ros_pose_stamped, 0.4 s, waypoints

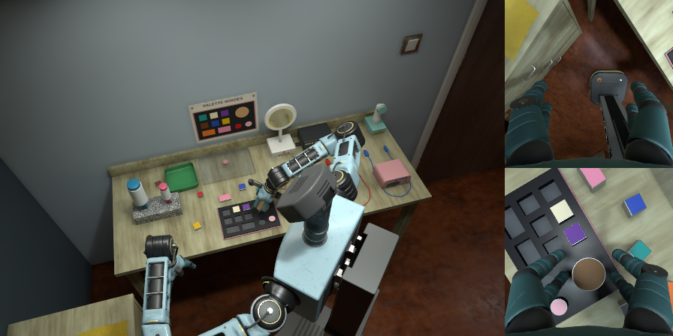R 405 -262 41, 38 9 -92, 25 -97 0, 64, tips 19 -40 131, 19 40 131, -19 39 131, -19 -39 131. L 407 240 248, 0 0 -100, 0 -100 0, 112, tips 19 66 131, 19 -66 131, -19 -66 131, -19 66 131. Base. Camera -125 524 1440, 36 -52 -78, -85 -52 -5
right_pose: {position: {x: 0.4055, y: -0.2622, z: 0.0410}, orientation: {x: -0.972, y: -0.123, z: -0.198, w: 0.023}}
right_gripper: {position: 0.0644}
right_thumb: {thumb_x: 0.0186, thumb_y: -0.0404, thumb_z: 0.1311}
right_index: {index_x: 0.0186, index_y: 0.0402, index_z: 0.1307}
right_middle: {middle_x: -0.0186, middle_y: 0.0393, middle_z: 0.1306}
right_ring: {ring_x: -0.0186, ring_y: -0.0392, ring_z: 0.1311}
left_pose: {position: {x: 0.4067, y: 0.2403, z: 0.2481}, orientation: {x: 1.000, y: 0.000, z: -0.001, w: 0.000}}
left_gripper: {position: 0.1117}
left_thumb: {thumb_x: 0.0186, thumb_y: 0.0661, thumb_z: 0.1310}
left_index: {index_x: 0.0186, index_y: -0.0661, index_z: 0.1311}
left_middle: {middle_x: -0.0186, middle_y: -0.0661, middle_z: 0.1311}
left_ring: {ring_x: -0.0186, ring_y: 0.0661, ring_z: 0.1310}
base: {forward: 0.0000, left: 0.0000, turn_left: 0.000}

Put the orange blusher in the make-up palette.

right_pose: {position: {x: 0.4057, y: -0.3205, z: 0.0610}, orientation: {x: -0.972, y: -0.123, z: -0.198, w: 0.023}}
right_gripper: {position: 0.0649}
right_thumb: {thumb_x: 0.0186, thumb_y: -0.0406, thumb_z: 0.1311}
right_index: {index_x: 0.0186, index_y: 0.0406, index_z: 0.1307}
right_middle: {middle_x: -0.0186, middle_y: 0.0406, middle_z: 0.1306}
right_ring: {ring_x: -0.0186, ring_y: -0.0396, ring_z: 0.1311}
left_pose: {position: {x: 0.4063, y: 0.2401, z: 0.2483}, orientation: {x: 1.000, y: 0.000, z: -0.001, w: 0.000}}
base: {forward: -0.0003, left: -0.0002, turn_left: 0.000}
